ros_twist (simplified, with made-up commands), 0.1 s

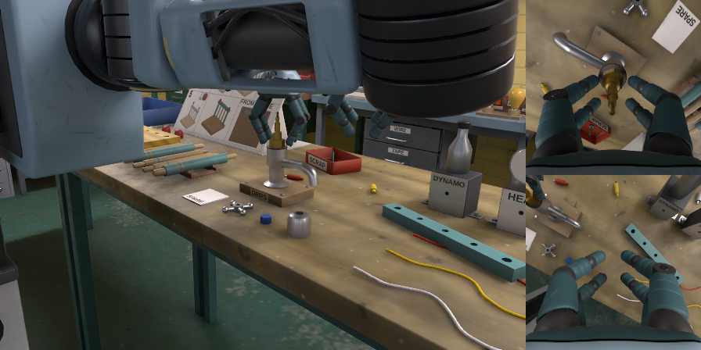R 404 -264 1048, 36 20 -91, 49 -87 0, 19, tips 18 -18 131, 19 18 131, -19 18 131, -19 -18 131. L 461 -29 979, 0 0 -100, -49 87 0, 38, tips 18 27 131, 19 -27 131, -19 -26 131, -19 26 131. Base. Camera -170 -652 1174, 65 69 -30, 73 -68 1

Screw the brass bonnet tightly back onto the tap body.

right_twist: {linear: {x: 0.000, y: 0.000, z: 0.000}, angular: {x: 0.00, y: 0.00, z: 0.00}}
right_gripper: {position: 0.020}
right_thumb: {thumb_x: 0.000, thumb_y: 0.000, thumb_z: 0.000}
right_index: {index_x: 0.000, index_y: 0.000, index_z: 0.000}
right_middle: {middle_x: 0.000, middle_y: 0.000, middle_z: 0.000}
right_ring: {ring_x: 0.000, ring_y: 0.000, ring_z: 0.000}
left_twist: {linear: {x: -0.032, y: 0.011, z: 0.002}, angular: {x: 0.00, y: -0.01, z: 1.80}}
left_gripper: {position: 0.037}
left_thumb: {thumb_x: 0.000, thumb_y: 0.000, thumb_z: 0.000}
left_index: {index_x: 0.000, index_y: 0.000, index_z: 0.000}
left_middle: {middle_x: 0.000, middle_y: 0.000, middle_z: 0.000}
left_ring: {ring_x: 0.000, ring_y: 0.000, ring_z: 0.000}
cmd_vel: {linear: {x: 0.000, y: 0.000}, angular: {z: 0.00}}
